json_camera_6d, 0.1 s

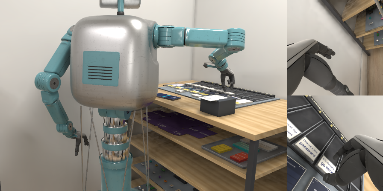R 500 -43 1598, 8 99 15, 83 -15 53, 26, tips 15 18 124, 15 75 125, 7 44 73. L -366 315 1600, 4 94 35, -33 34 -88, 96, tips 15 12 123, 21 -106 124, 4 -106 125. Base. Camera 1200, 1 -97 -22
{"right": {"position": [0.500, -0.043, 1.598], "rotation": [-0.545, -0.079, 0.835, 0.834, -0.146, 0.531], "gripper": 0.026, "thumb": [0.015, 0.018, 0.124], "index": [0.015, 0.075, 0.125], "middle": [0.007, 0.044, 0.073]}, "left": {"position": [-0.366, 0.315, 1.600], "rotation": [0.943, 0.083, -0.321, -0.330, 0.340, -0.881], "gripper": 0.096, "thumb": [0.015, 0.012, 0.123], "index": [0.021, -0.106, 0.124], "middle": [0.004, -0.106, 0.125]}, "base": [0.000, 0.000, 0.000]}

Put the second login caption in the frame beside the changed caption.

{"right": {"position": [0.465, -0.055, 1.586], "rotation": [-0.549, -0.020, 0.836, 0.829, -0.143, 0.541], "gripper": 0.025, "thumb": [0.015, 0.019, 0.124], "index": [0.015, 0.074, 0.125], "middle": [0.007, 0.044, 0.074]}, "left": {"position": [-0.366, 0.315, 1.600], "rotation": [0.943, 0.083, -0.321, -0.330, 0.339, -0.881], "gripper": 0.096, "thumb": [0.015, 0.012, 0.123], "index": [0.021, -0.106, 0.124], "middle": [0.004, -0.106, 0.125]}, "base": [0.000, 0.000, 0.000]}
